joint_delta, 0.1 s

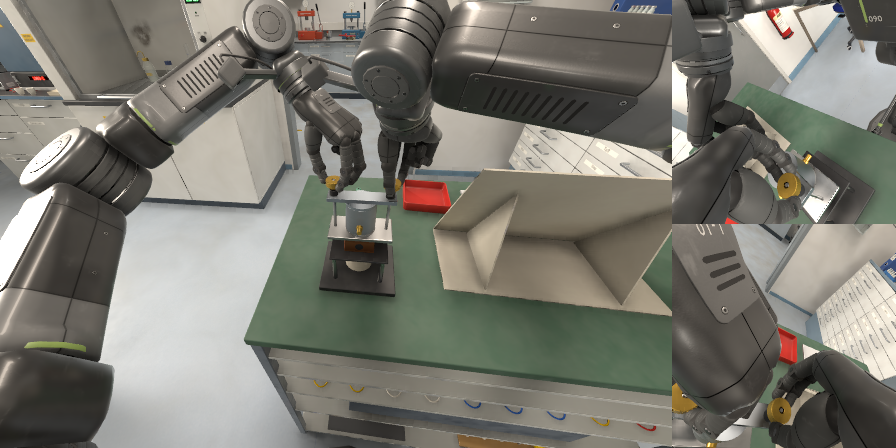R joints 123 7 -90 87 80 -95 89, 492 51 236, 0 0 -100, 98 -18 0, 20, tips 12 27 124, 24 62 125, 6 63 125, -10 43 56, -22 42 51. L joints 106 40 -74 80 127 -93 -52, 473 149 237, 0 -1 -100, 21 98 -1, 21, tips 15 -28 124, 25 -63 126, 6 -64 125, -10 -42 56, -22 -42 51. Torso joints 247. Base. Head 18 37. Camera 117 27 463, 71 24 -66, 30 -95 -2

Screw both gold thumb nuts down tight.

R505494494490507500503486t507518495i499492498m500494498r500500500l501500500 L501497500495499495496485t501483495i497512497m500508497r500500500l500500500 B500500500
